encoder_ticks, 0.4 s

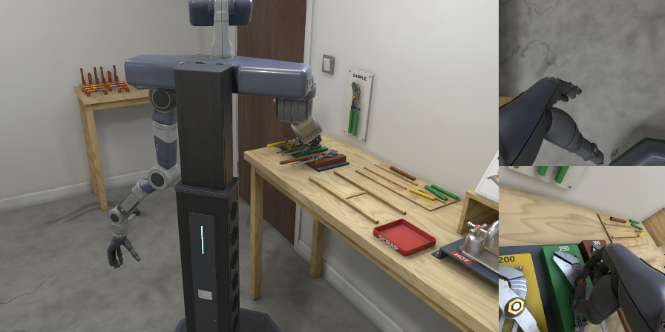R joints -2 61 -43 38 0 -107 111, 615 -185 894, 0 -4 -100, 2 -100 4, 5, tips 17 33 106, 18 60 108, 7 45 63, -10 42 56, -22 42 51. L joints 90 12 -5 31 2 -34 -7, 108 469 495, -9 -47 -88, -15 -87 48, 96, tips 15 12 123, 21 -106 124, 4 -106 125, -13 -107 122, -28 -104 102. Torso joints 616. Base. Camera -1187 -453 1612, 87 27 -41, 29 -96 0
2022,2740,1559,2485,2050,831,3307,5,17,33,106,18,60,108,7,45,63,-10,42,56,-22,42,51,3072,2181,1992,2404,2075,1656,1970,96,15,12,123,21,-106,124,4,-106,125,-13,-107,122,-28,-104,102,616,0,0,2048

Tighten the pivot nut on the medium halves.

2249,2603,1411,2847,2060,1019,2896,10,17,30,106,17,65,107,7,44,66,-10,41,58,-21,41,51,3072,2180,1992,2406,2074,1654,1971,96,15,12,123,21,-106,124,4,-106,125,-13,-107,122,-28,-104,102,616,0,0,2048
